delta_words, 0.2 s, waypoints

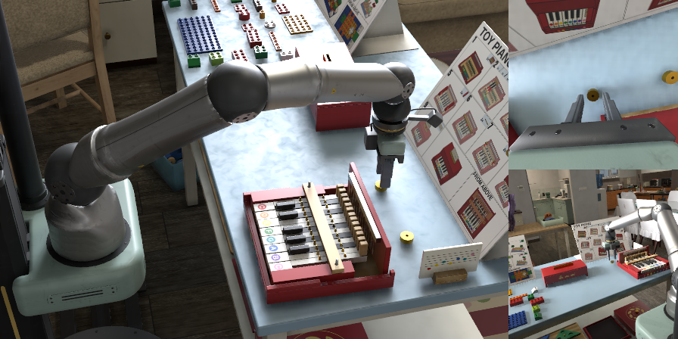R 256 1021 1245, 1 100 0, 3 0 -100, 35. Base. Camera 1059, -1 63 78, 100 1 0

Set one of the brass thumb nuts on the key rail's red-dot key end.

R right 0 open 4 B500500500
